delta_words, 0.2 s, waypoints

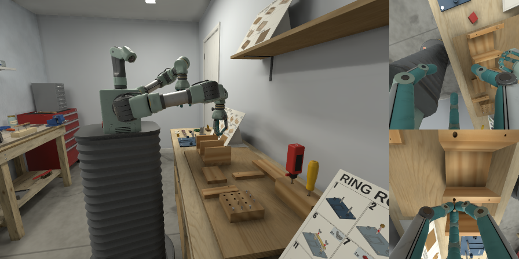R 151 287 1137, 0 100 0, -94 0 34, 4, tips 0 -9 147, 9 5 147, -10 6 147. L -73 111 1178, 0 100 0, 93 0 38, 76, tips 0 46 147, 39 -23 147, -40 -23 146. Base. Camera 462, 0 22 97, 100 1 0

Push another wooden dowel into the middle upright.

R left 1 down 5 close 4t500503499i496498498m503498498 L right 0 tipaway 0 close 1t500501500i500500500m500500500 B500500500
